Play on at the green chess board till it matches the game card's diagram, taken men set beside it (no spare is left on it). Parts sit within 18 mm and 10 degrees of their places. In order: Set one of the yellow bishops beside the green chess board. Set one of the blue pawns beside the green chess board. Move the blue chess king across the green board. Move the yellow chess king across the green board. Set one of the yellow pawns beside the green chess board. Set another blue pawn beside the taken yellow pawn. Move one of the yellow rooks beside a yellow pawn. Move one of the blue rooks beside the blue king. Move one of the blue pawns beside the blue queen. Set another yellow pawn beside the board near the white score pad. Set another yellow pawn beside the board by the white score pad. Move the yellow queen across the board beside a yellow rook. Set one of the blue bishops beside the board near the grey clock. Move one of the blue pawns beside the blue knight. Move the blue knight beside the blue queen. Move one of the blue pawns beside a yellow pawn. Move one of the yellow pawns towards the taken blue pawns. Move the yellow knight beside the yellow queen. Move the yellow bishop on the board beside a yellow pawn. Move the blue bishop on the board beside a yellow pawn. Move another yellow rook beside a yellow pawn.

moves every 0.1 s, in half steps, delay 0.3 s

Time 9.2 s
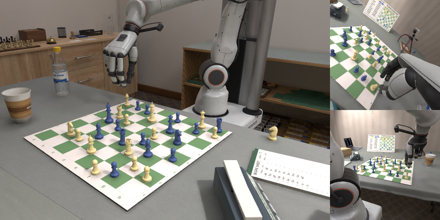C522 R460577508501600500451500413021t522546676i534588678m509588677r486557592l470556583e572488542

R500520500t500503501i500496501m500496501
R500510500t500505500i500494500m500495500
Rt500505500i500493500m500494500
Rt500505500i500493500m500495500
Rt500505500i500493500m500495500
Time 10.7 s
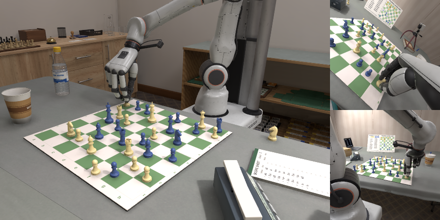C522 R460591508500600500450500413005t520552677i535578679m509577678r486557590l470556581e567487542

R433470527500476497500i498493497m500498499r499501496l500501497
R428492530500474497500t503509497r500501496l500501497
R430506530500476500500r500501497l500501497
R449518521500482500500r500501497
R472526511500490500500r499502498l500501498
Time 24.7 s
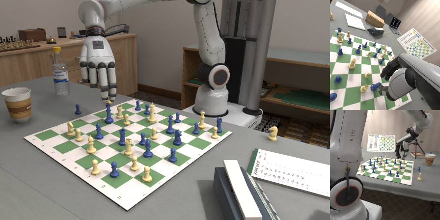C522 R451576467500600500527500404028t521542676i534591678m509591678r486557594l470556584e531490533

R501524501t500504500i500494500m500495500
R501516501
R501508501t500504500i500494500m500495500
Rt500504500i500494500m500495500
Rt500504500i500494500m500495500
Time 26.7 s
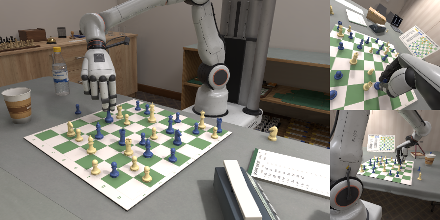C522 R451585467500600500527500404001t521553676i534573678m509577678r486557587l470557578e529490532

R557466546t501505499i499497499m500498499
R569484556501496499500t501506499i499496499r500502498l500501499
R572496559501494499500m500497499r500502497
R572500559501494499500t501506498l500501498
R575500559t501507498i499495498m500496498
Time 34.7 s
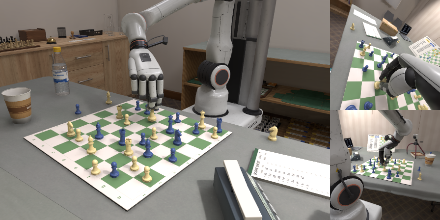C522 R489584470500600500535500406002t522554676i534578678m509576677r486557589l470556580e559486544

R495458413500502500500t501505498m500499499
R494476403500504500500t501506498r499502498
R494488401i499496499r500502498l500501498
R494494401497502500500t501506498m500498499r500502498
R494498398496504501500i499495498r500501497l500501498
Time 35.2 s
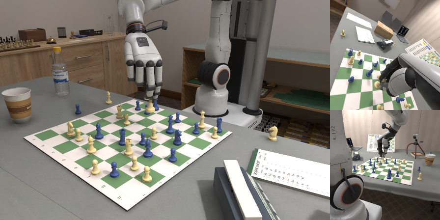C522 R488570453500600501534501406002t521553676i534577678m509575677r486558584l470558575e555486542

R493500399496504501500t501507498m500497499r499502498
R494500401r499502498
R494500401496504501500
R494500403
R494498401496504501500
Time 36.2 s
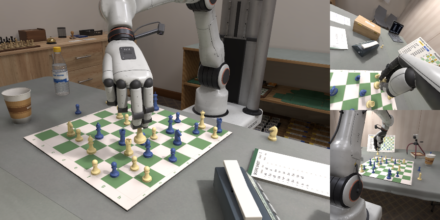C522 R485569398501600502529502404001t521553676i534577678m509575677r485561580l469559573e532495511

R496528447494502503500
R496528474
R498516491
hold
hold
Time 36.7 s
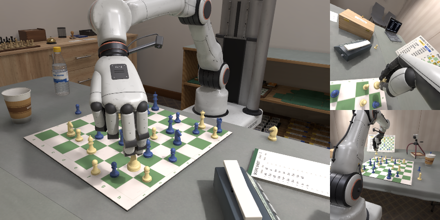C522 R483575377500600502527501404001t521553676i534577678m509575677r485561580l469559573e524506494

hold
hold
hold
R498498504
hold
hold
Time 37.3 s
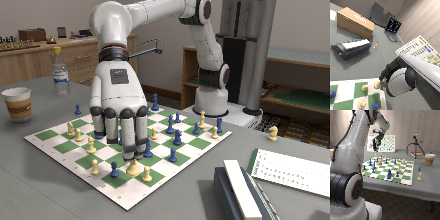C522 R483576376500600500527500404001t521553676i534577678m509575677r485561580l469559573e524506494

hold
R501514501
R501532499
R501542499
R501540501
R500530503
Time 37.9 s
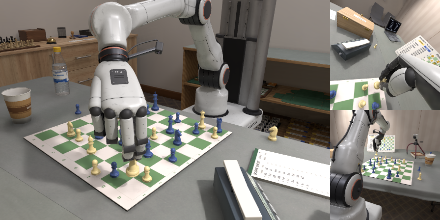C522 R483577376500600500527500404001t521553676i534577678m509575677r485561580l469559573e524506494

R500514503t501505499i499496499m500499499
Rt500502500i500499500m500499500
Rt500499500i500501500m500501500
Ri500502500m500502501
Rt500498499i500503500m500503500
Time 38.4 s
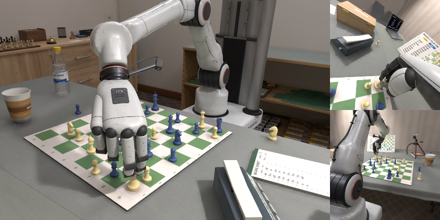C522 R483586376500600500527500404001t522553676i534577678m509575677r485561580l469559573e524507493

Rt500498500i500503500m500504500
Rt500494500i500507500m500509500r500499502l500499502
Rt500488500i500513500m500514500r500500505l500500504
Rt500490500i500510500r500497508l500499505
Rt500496500r500499504l502496506
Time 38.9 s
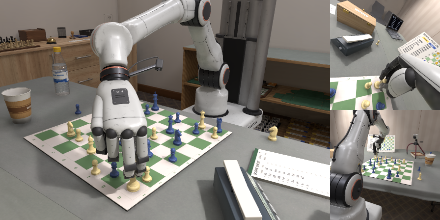C522 R483587376500600500527500404008t521550676i534580678m509578677r485561580l469559573e524507493

Rr501496506l502496505
Rr501498505l501498504
Rl500501504
R501486501r500500503l500500502
R501464501l501500502
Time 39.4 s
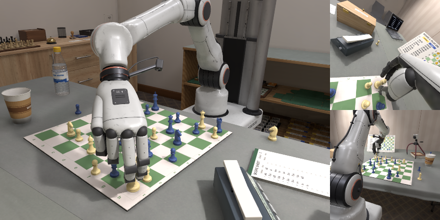C522 R483587376500600500527500404029t521541676i534591678m509591677r486557589l470555581e524507493

R485450511500502500500r499500502
R458448525500504500500t500503500i499499500m500499500r499501500
R433460539501506499500t500501500r500501501
R418480549501508499500m500501500
R415504549500508500500t500504499i500498500m500499500r500500498l500500498
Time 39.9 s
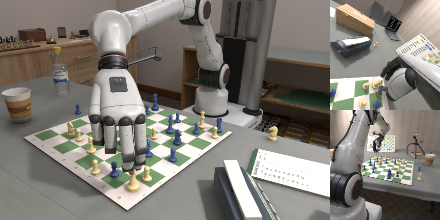C522 R481579377500600500526500403028t521542676i534591678m509591677r486557593l470555584e524506494

R424520544500508500500t500499500i500501500m500501500r499500500l500500501
R446530532t500502500i500499500m500499500r500500499l500500499
R469536520500504500500t500505499i500498499m500497499r500501496l500501497
R491530508r500500496l501501496
Ri500498500r500500496l501501496
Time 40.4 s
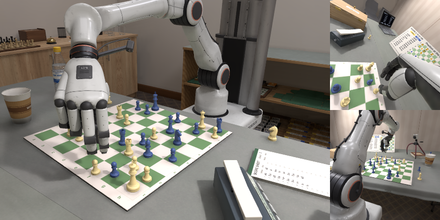C522 R460578389500600500519500402025t521544676i533590678m509591677r486557593l470555584e517507498

Rt500496501i500503501m500502501r500499504l500499504
R501498501t500499501i500501501m500501501r500500503l500499503
Rt500496501r500500504l500499504
Rt500500501
R500500503t500498501i500499500m500499501
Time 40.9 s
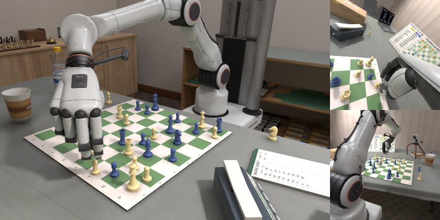C522 R458584390500600500518500402021t521547676i533589678m509589677r486557591l470556582e515508499

R500510503r500500501
R500522500t500499500
R500532500
R501534501t500504500i500497500m500497500
R500526503t500505500i500495500m500494500
R500514503t500505500i500495500
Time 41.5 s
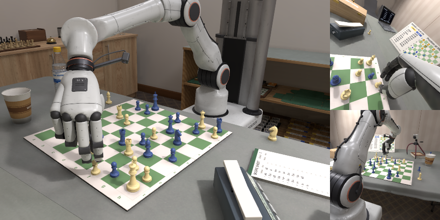C522 R458586390500600500518500402022t521545677i533588678m509588678r486557594l470555584e515508498

Rt500505500i500495500m500494500
R501500501t500505500i500495500m500494500
Rt500505500i500495500m500494500
Rt500505500i500494500m500494500
Rt500502499i500499499m500498499
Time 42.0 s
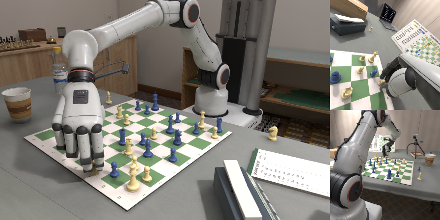C522 R458593390500600500518500402011t521550677i533583678m509582678r486557594l470555585e515509498

Rt500506498i499498499m500498498r500500498l501501498
Rt501509496i499498498m500497497r500500496l501501496
Ri499497499r500500496
R501494501t501507498i499495499m500495498r500500496l501501496
R501478501r500500496l501501496
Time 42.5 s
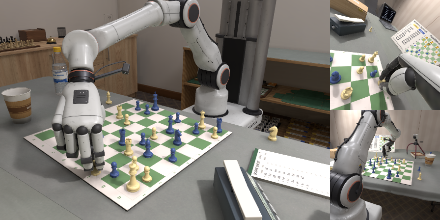C522 R458593390500600500518500402004t521553677i534579678m509577678r486557594l470555584e515509498

R501458501r500500496
R509436498r500501496l500501497
R522422491t500508498m499497498r500501496l500501497
R544420480
R563434468r499501496l500501497
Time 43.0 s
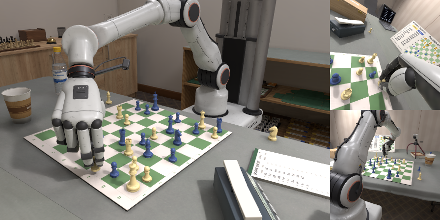C522 R458588390500600500518500402002t522554676i533579679m509577678r486557587l470557578e515508498

R579454459
R589472455
R590488454t501507498m500497499r500502499l500501499
R590498454
R592510456
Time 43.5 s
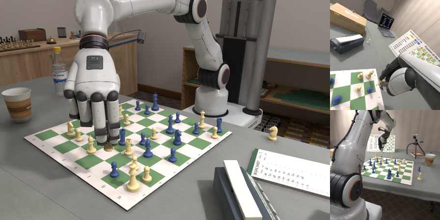C522 R471571383500600500518500402002t521555677i533579679m508577678r486558581l469559573e522505498

R587520457r499502499
R571536466
R554550476
R529550487
R509542498
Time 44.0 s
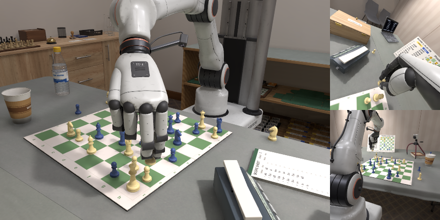C522 R497572370500600500518500402002t521555677i533579679m508577678r486560580l469560572e531504494

R500522503
R500506503t501504498i500496498m500498499l501499501
Rt501505498r500499501
Rt501505499r500499502l501499502
R500502503i499497499r500499502l501499502
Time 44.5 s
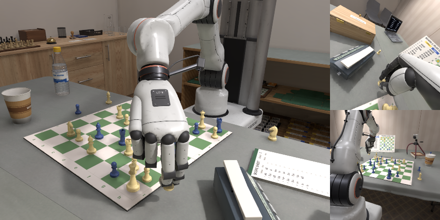C522 R504584366500600500518500402002t521555677i533579679m508577678r485561580l469560572e533505492

R498516504
R497532505
R497540503
R499538501
R500528503
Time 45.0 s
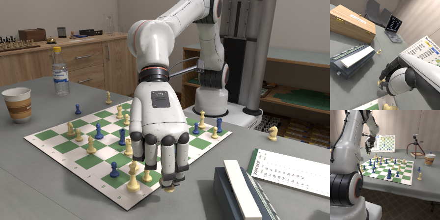C522 R504585366500600500518500402002t521555677i534579678m508577678r486560582l469558575e533505492

R500514503t501504499i499497499m500499500r500500501
Rt500501500i500499500r500500501
Rt500499500i500501500m500501500r500500499
Rt500499500i500501500r500500499
Rt500498500i500502500m500503500
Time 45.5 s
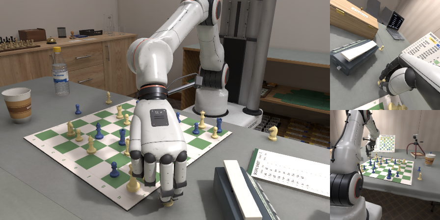C522 R504594366500600500518500402002t521555677i534579678m508577678r486560582l469558575e532506490

Rt500498500i500503500m500503500
Rt500495500i500506500m500507500r500500502l500499501
Rt500493500i500508500m500509500r500498506l501498504
Ri500506500r500498506l501497504
Rr500499507l501497504
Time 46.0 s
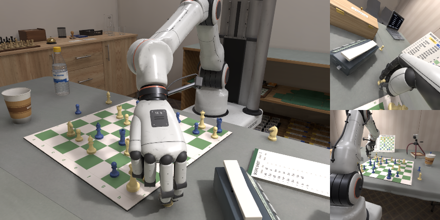C522 R504594366500600500518500402007t521552677i534581678m508580678r486560582l469558575e532506490

R500486503r500499506l501499503
R500466503r500500503
R494444505r500500503l501500502
R484428512l500500502
R468424524l500500502
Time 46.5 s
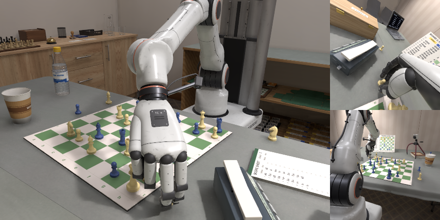C522 R504594366500600500518500402022t521545677i534589678m508589678r486557591l470554580e532506491

R447436537l500501502
R432456544
R425476551
R423494552
R420504555
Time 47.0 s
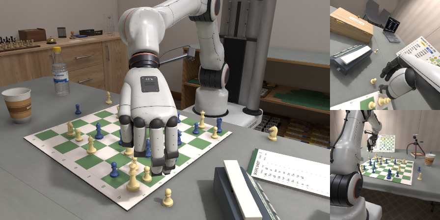C522 R497577371500600499518499402022t521545677i534589678m508589678r486557594l470555583e531503495

R428516548
R437530543
R457540530
R479540516
R494528505
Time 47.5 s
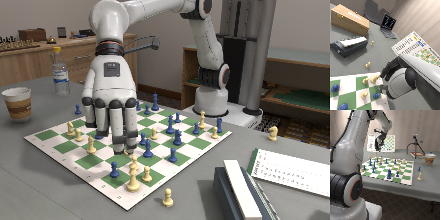C522 R476575384500600499518499402022t521545677i534589678m508589678r486557594l470555584e525502500

hold
hold
hold
hold
R501512501
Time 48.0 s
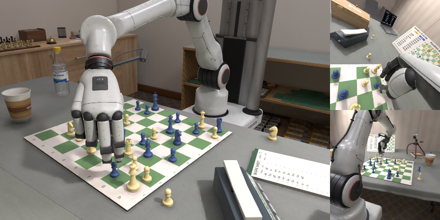C522 R470584388500600500518500402022t521545677i534589678m508589678r486557594l470555584e522503500

R503524500
R503534500
R501532501t500504500i500497500m500497500
R500524503t500506500i500494500m500495500
R500514503t500506500
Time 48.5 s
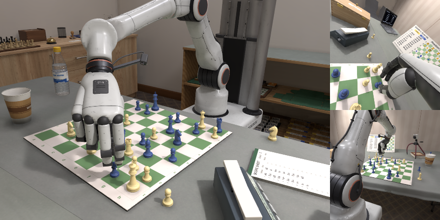C522 R470587388500600500518500402022t521545677i534589678m508589678r486557594l470555584e522504500

R501506501t500506500i500494500m500495500
Rt500506500i500494500m500495500
Rt500506500i500494500m500495500
R500498503t500506500i499494500m500495500
Rt500503499i499498499m500499499
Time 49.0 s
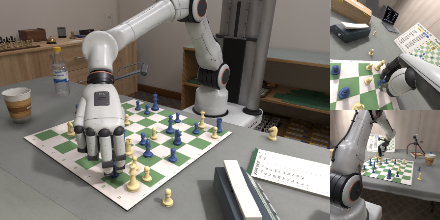C522 R470593388500600500518500402010t521552677i534582678m508583678r486557594l470555584e521505499

Rt501507497i499497498m500498498r500500497l500501498
Rt501509496i499497498m500497497r500500496l501501496
Rt501508497r500500496
R501496501i499495499m500496499r500500496l501501496
R501480501r500500496l501501497
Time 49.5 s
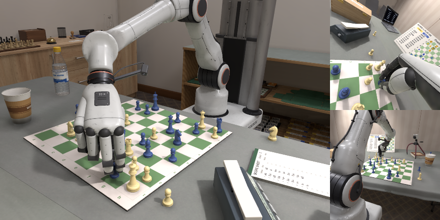C522 R470593388500600500518500402003t521555677i534578678m509580678r486557593l470555584e521505499

R503462500r500500496l501501497
R514442498500498500500m500496498r500501496l500501497
R530432492
R553438485500496500500r499501496l500501497
R573454480
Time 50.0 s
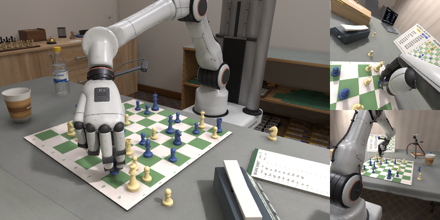C522 R471589388500600500518500402001t521556676i534578679m509580678r486557587l470557578e522504500

R586472477501494501500r500501496l500501497
R589488477500494500500
R592498474501494499500
R591504475500494500500r499502499
R582516478499494499500
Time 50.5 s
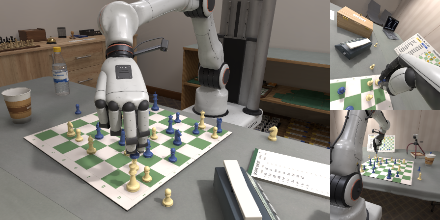C522 R487576383500600500522500402001t521556676i534578678m509579678r486558582l469559574e529500502

R568524483499496499500
R540532491
R519532497
R506520500
hold
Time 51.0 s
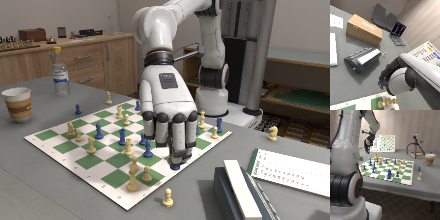C522 R509579376500600501526501404001t521556676i534578678m509579678r486560580l469559572e536499500

hold
R497496503
hold
hold
R498514504
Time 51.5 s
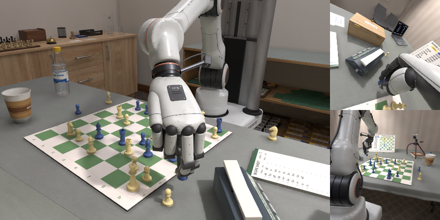C522 R512584375500600500527500404001t521556676i534578678m509579678r486560580l469559572e537499499

R498532507
R500542506
R500540503
R500528503
R500516503t500505499i499497499m500497499
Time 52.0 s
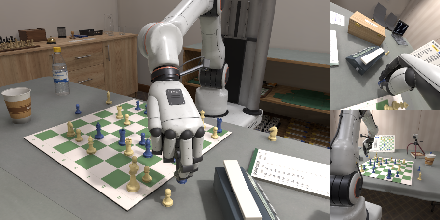C522 R512587376500600500526500404001t521556676i534578678m509579678r486560580l469559572e537499499

Rt500502500i500499500m500499500
Rt500499500i500501500m500501500
Ri500502500m500502500
Rt500499500i500502500m500502500
Rt500498500i500503500m500503500
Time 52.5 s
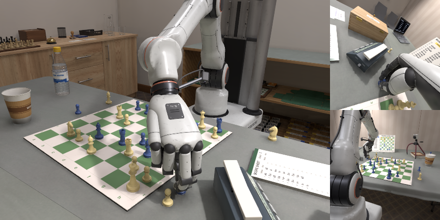C522 R512594376500600500526500404002t521555677i534578679m509579678r486560580l469559572e536500498

Rt500494500i500508500m500506500r500499502l500499502
Rt500491500i500510500m500510500r501496504
R500496503i500507500m500506500r500498508l501497507
Ri500502500m500501500r500499506l501498505
Rr500500504
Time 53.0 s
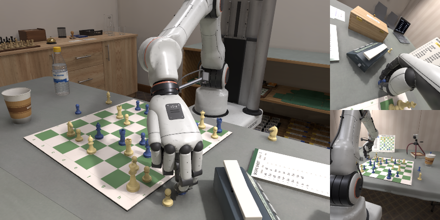C522 R512594376500600500527500404009t521552677i534582678m509583678r486560580l469559573e536500498

Rm500499500r500500503l501498504
R499496501r500500503
Rr500500503l501499503
Rr500500503l500500502
Rr500500503l500501502
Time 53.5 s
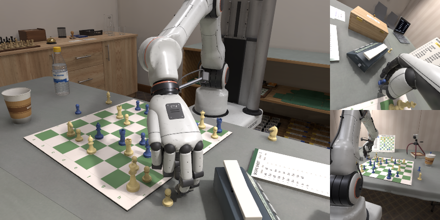C522 R512594376500600500527500404022t521545677i534588678m509588678r486557588l469556580e536500498

hold
R500486503
R497468505
R486454518t500497500i500503500m500503500
R465450536500504500500
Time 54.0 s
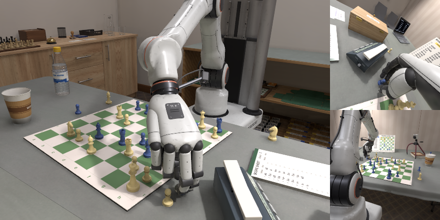C522 R512594376500600500527500404022t521545677i534588678m509588678r486557593l470555584e536500498

R450458552500508500500
R440470562500508500500
R438484566501508499500
R437494567501508499500
R435498569501510501500
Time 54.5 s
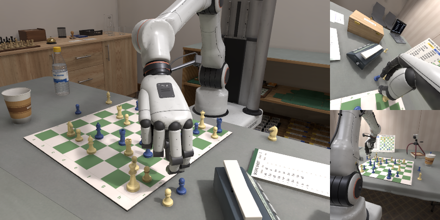C522 R505584383500600500524500403028t521542677i534591678m509591678r486557594l470555584e536496505

R435498569503510500500
R437498567503508500500
R440500562503508500500
R453500550501506501500
R465498539501504501500
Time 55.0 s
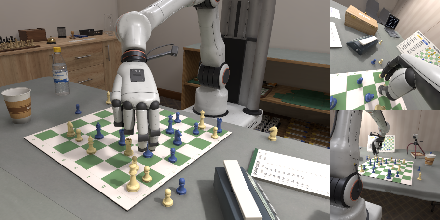C522 R488582401500600499515499401028t521542677i534591678m509591678r486557594l470555584e535492515

R479498524
hold
hold
R501498501
R500498503
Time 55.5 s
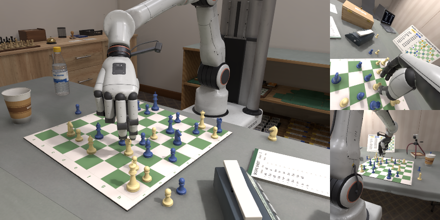C522 R476582413500600499510499401028t521542677i534591678m509591678r486557594l470555584e534491520

R500504503500502500500
R500516503
R500528503
R500534503
R500530503t501507500i500493500m500495500
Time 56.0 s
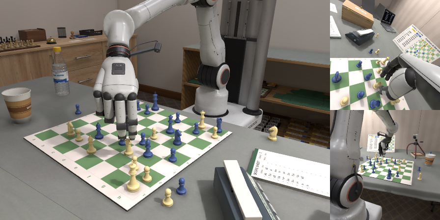C522 R475582413500600500510500400028t521542677i534591678m509591678r486557594l470555584e534491520

R503520503
R501510501t500507499i499493499m500495500
Rt500506499i499493499m500495500
R500498503t500505500i500494500m500495500
Rt500499500i501500500m500495500
